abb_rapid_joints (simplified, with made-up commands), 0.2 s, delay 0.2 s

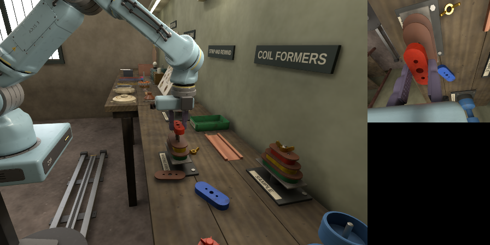R joints 3 41 -23 88 1 65 40, 602 -166 951, 0 1 -100, 100 2 0, 27. Torso joints 503. Camera 476 -687 1165, 22 91 -36, 97 -23 3
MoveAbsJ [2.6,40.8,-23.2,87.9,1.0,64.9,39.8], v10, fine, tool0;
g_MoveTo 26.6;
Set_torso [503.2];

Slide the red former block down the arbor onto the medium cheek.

MoveAbsJ [2.8,41.8,-22.8,88.7,2.2,62.7,40.0], v80, fine, tool0;
g_MoveTo 0.0;
